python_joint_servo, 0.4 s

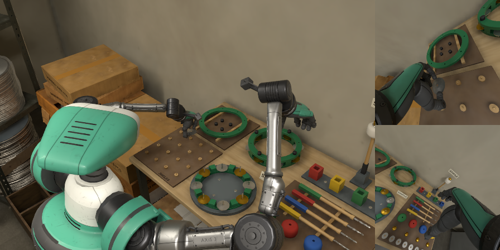R joints 132 59 -75 89 -94 98 -150, 536 -307 418, 0 0 -100, 100 0 0, 96, tips 15 -12 123, 21 106 124, 4 106 125, -13 107 122, -28 104 102. L joints 98 49 -90 92 51 -71 70, 647 239 67, 0 1 -100, -94 -33 -1, 22, tips 17 -20 107, 17 -72 108, 6 -43 69, -10 -41 61, -21 -40 55. Torso joints 174. Base. Camera -223 -769 1107, 52 61 -60, 73 -68 -6
right.servo_j([2.298, 1.026, -1.305, 1.556, -1.643, 1.717, -2.626])
right.gripper.move(0.096)
right.move_thumb(0.015, -0.012, 0.123)
right.move_index(0.021, 0.106, 0.124)
right.move_middle(0.004, 0.106, 0.125)
right.move_ring(-0.013, 0.107, 0.122)
right.move_little(-0.028, 0.104, 0.102)
left.servo_j([1.703, 0.851, -1.579, 1.614, 0.896, -1.244, 1.224])
left.gripper.move(0.022)
left.move_thumb(0.017, -0.020, 0.107)
left.move_index(0.017, -0.072, 0.108)
left.move_middle(0.006, -0.043, 0.069)
left.move_ring(-0.010, -0.041, 0.061)
left.move_little(-0.021, -0.040, 0.055)
torso.move(0.174)
base.move(0.000, 0.000, 0.000)

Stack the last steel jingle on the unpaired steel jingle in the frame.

right.servo_j([2.302, 1.025, -1.303, 1.554, -1.643, 1.721, -2.627])
left.servo_j([1.714, 0.646, -1.589, 1.643, 0.861, -1.385, 1.416])
left.gripper.move(0.020)
left.move_thumb(0.016, -0.021, 0.106)
left.move_index(0.018, -0.069, 0.107)
torso.move(0.172)
